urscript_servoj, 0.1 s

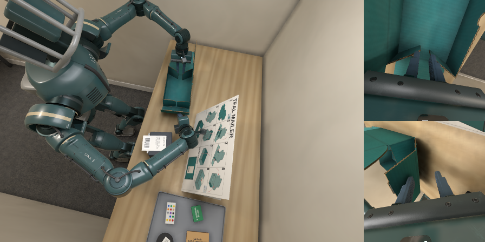R joints 88 37 -99 79 137 -64 11, 498 -73 854, -20 70 -68, 18 -66 -73, 45. L joints 96 54 -99 97 101 -79 -51, 483 248 856, 1 -18 -98, -100 4 -1, 21. Torso joints 288. Base. Camera 490 -429 1655, 2 40 -92, 100 5 4
servoj([1.5283, 0.6518, -1.7230, 1.3832, 2.3893, -1.1177, 0.1960]) # right
rq_move(151) # right
servoj([1.6761, 0.9503, -1.7230, 1.6868, 1.7544, -1.3766, -0.8945]) # left
rq_move(205) # left
set_torso([0.288])
set_base([0.000, 0.000, 0.0000])

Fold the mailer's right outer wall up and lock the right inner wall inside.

servoj([1.5250, 0.6341, -1.7106, 1.4388, 2.3979, -0.9974, 0.2957]) # right
rq_move(110) # right
servoj([1.6655, 0.9455, -1.7308, 1.6825, 1.7523, -1.3725, -0.8964]) # left
rq_move(206) # left
set_base([0.000, 0.000, 0.0002])
